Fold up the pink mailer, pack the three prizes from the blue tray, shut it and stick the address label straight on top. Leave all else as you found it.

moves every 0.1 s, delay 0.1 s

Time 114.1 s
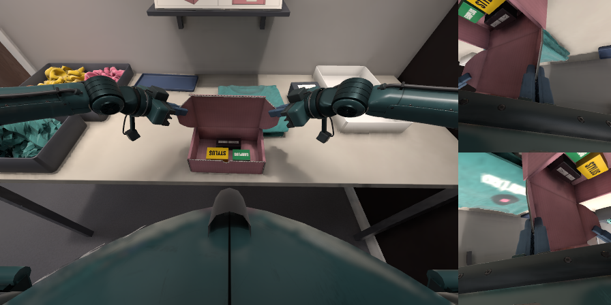C552 R529590360450564559430510429002e616537285 L465588362552563558431490572002e378535287 E500552

R496503496499516503500 L503504497499484499500
R496503497499515503500 L503504498499483499500
R496503497499515503500 L503504498499484499500
R496503497499515503500 L503504498499484499500
R495504497500516503500 L503504498500484499500
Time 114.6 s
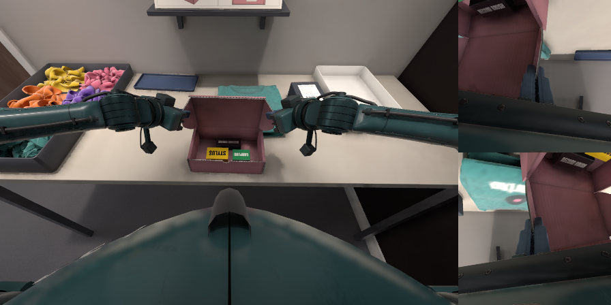C552 R527590358467560573412508453002e612546287 L467588361535559572413493548002e381544289 E500552

R495504498500516503500 L503504498500483499500e514509514
R495503498499516503500 L503504499499483498500
R496503499499515503500e483509514 L503504500499484498500
R495504498500516504500e482510514 L503504499500483498500
R494504498501520505500e474515517 L504505498501479497500
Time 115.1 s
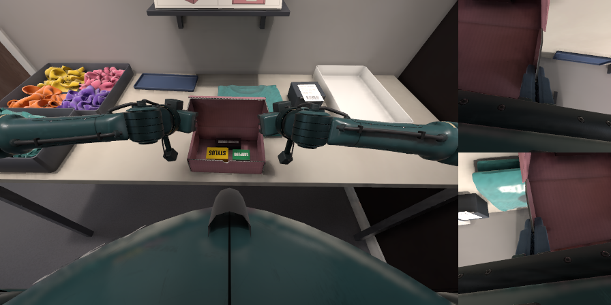C552 R525590357485557581402505479002e606551293 L469588359517557580403497523002e388548295 E500552

R494506497503523506500e468520517 L505506497504476497500
R496510492510516505500e476521508 L503510493511483498500
R498514487517507502500 L500514488518493500500
R500516485520500501500 L498516485521499502500
R501517485520497500500 L498517486520502503500e502520492
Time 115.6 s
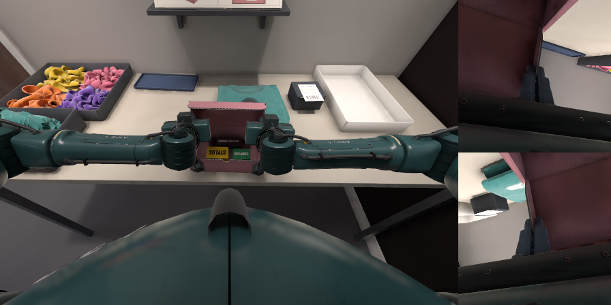C552 R523593352507536593400498508002e594564297 L471592355496536593400504494002e399561299 E500552

R502518486521496498500 L497518488521504505500e503517493
R502518488519495497500 L497518489520504505500e504517493
R501512492512497498500 L498512494512502504500
R501506496503499500500
L499502501
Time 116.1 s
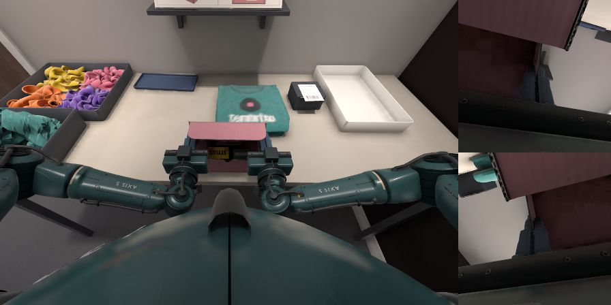C552 R523599347501504600400501501002e594571293 L471598349502504600400502502002e400567296 E500552

hold
R500502499499499501516
hold
R500501500499500500500
hold
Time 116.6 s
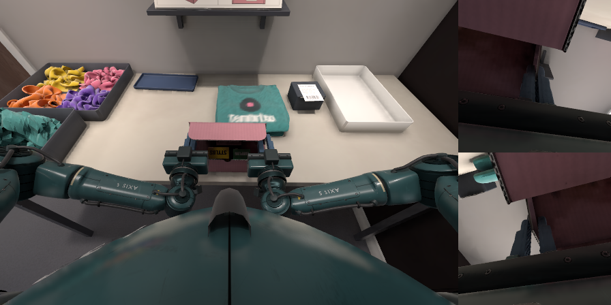C552 R523600346500505600400500500018e594571293 L471598349502504600400501502002e400567296 E500552

R500500497
R500499478e501504497
R501498461499500499500e502507493
R512494470495500496500e514496492
R524489490489499492500e527478493
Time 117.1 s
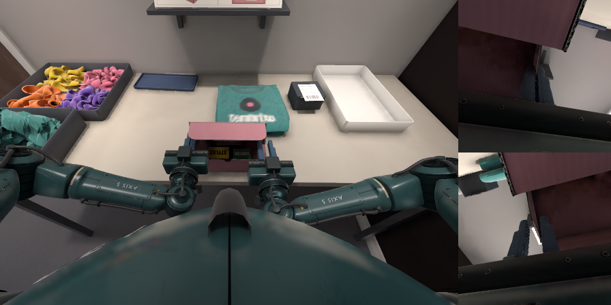C552 R524599335500507600400501500018e596571290 L471598349502505600400501502002e400567296 E500552

R523481507482498485500e529463499
R513474512476495480500
R502470511473493479500e512464507
R494470509473491480500e501474510
R485472506472488481500e490473519
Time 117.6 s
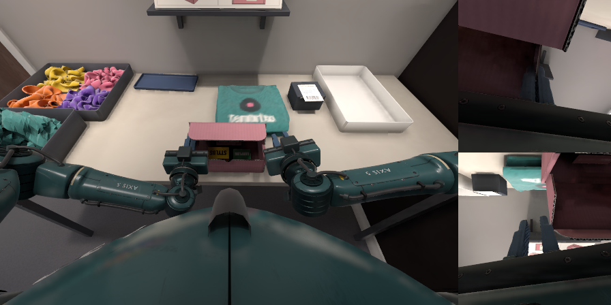C552 R531587339500545589406530486018e606553292 L471598349502505600400501502002e400567296 E500552

R478476504472486482504e480463527
R473482502472484483500e474462528
R470487501472483485509
R468495502472482487500
R467500504472480489507
